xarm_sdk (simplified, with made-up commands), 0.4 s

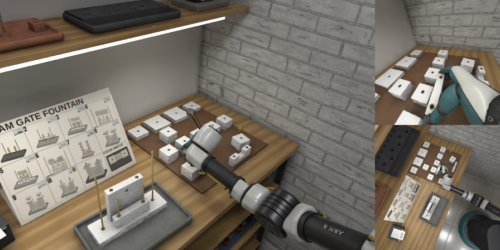R 589 -704 873, 59 -25 -77, -39 -92 0, 96, tips 15 -17 119, 22 111 121, 4 110 123, -12 106 122, -28 101 104. Base. Camera 333 190 1575, 26 -79 -56, -94 -35 6
arm.set_servo_cartesian([588.7, -704.5, 872.7, -179.9, -39.8, -23.0])
arm.set_gripper_position(850)
arm.move_thumb(14.9, -17.2, 119.3)
arm.move_index(21.6, 110.7, 121.4)
arm.move_middle(4.2, 110.4, 122.6)
arm.move_ring(-12.1, 106.2, 121.7)
arm.move_little(-27.7, 101.1, 104.0)
base.move(0.0, 0.0, 0.0)

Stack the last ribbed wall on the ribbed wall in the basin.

arm.set_servo_cartesian([589.0, -704.9, 892.8, -180.0, -39.8, -22.9])
arm.move_thumb(15.1, -14.5, 120.3)
arm.move_index(21.0, 106.4, 122.6)
arm.move_middle(4.2, 109.4, 123.4)
arm.move_ring(-12.0, 106.1, 121.7)
arm.move_little(-28.4, 103.9, 102.3)
base.move(0.0, 0.1, 0.0)
